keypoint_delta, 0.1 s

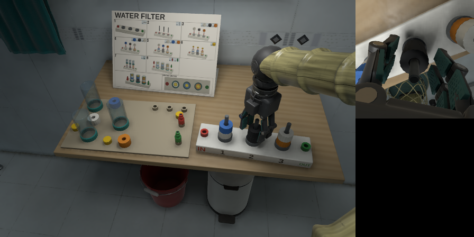R 199 628 556, 0 100 0, 60 0 -80, 58. Base. Camera 722, -4 72 70, 100 6 0

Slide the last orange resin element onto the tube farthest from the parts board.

R500487500497500505502500498 B500500500
